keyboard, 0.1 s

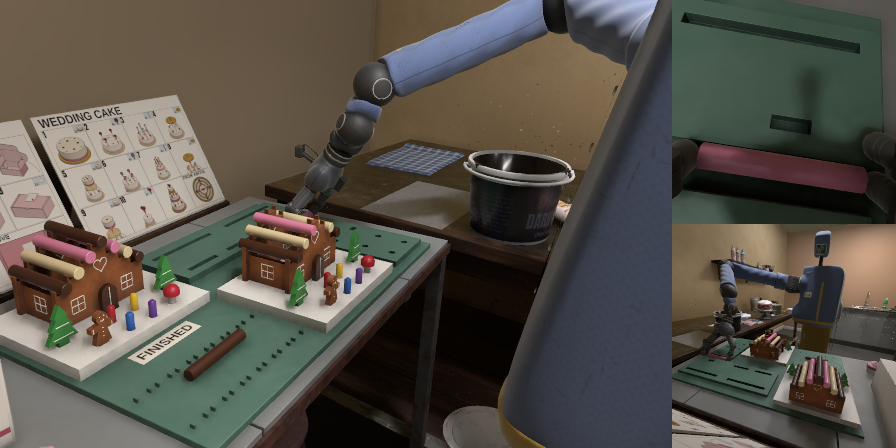R -74 461 1252, -47 85 25, 39 -6 92, 116, tips 0 -71 176, 15 65 178, -15 69 178. Camera 503, 1 36 93, 100 -4 0

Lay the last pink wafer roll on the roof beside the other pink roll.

> r8 x15
